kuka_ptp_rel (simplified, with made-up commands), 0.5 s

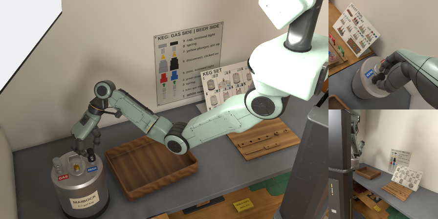R joints -14 38 80 34 -100 -55, 666 265 1079, 0 0 -100, 17 99 0, 30, tips 19 31 148, 31 80 150, 8 81 150, -13 48 79. Torso joints 759. Base. Camera -234 819 2115, 51 -58 -64, -76 -64 -3

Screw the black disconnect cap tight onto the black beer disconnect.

PTP_REL {A1 -0.05, A2 7.42, A3 -14.18, A4 3.92, A5 -6.85, A6 -20.95}
GRIP(20.6)
SET_thumb({thumb_x 0.1, thumb_y 4.4, thumb_z -0.2})
SET_index({index_x 0.0, index_y -4.6, index_z 0.0})
SET_middle({middle_x 0.0, middle_y -6.1, middle_z 0.0})
